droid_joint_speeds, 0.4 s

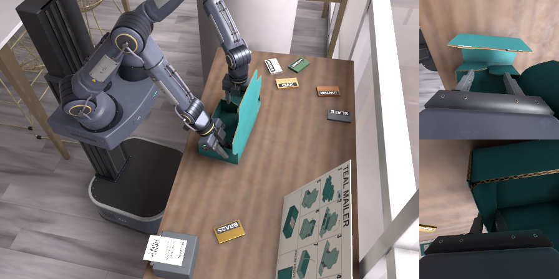R joints -33 52 -29 109 24 -5 -9, 544 -107 50, 52 4 -85, 1 100 6, 25. L joints -1 49 16 89 -41 55 -50, 517 110 79, 1 1 -100, 100 0 1, 68. Torso joints 522. Base. Camera 811 -830 1112, -26 56 -79, 93 36 -5

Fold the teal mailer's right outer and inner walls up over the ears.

[0.05, 0.14, 0.01, -0.01, -0.02, -0.16, 0.00, 0.86, 0.00, 0.00, 0.00, -0.01, 0.01, 0.01, 0.00, 0.37, 0.000, 0.000, 0.000, 0.000]
